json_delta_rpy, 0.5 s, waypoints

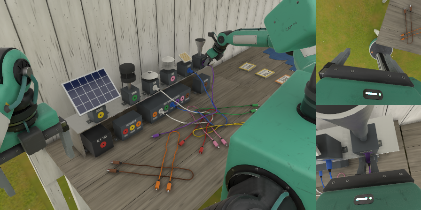R 732 -683 187, 53 -4 -85, -7 -100 0, 13. L 413 388 453, 0 1 -100, 0 -100 -1, 110. Base. Camera 18 453 814, 58 -58 -57, -73 -68 -5

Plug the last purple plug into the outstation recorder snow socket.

{"right": {"position": {"x": -2.8, "y": 1.6, "z": 1.3}, "rotation": {"roll": 0.3, "pitch": -0.4, "yaw": 0.0}, "grip": 0.22}, "left": {"position": {"x": -0.4, "y": 0.6, "z": 0.0}}, "base": {"forward": -0.4, "left": 0.2, "turn_left": 0.0}}
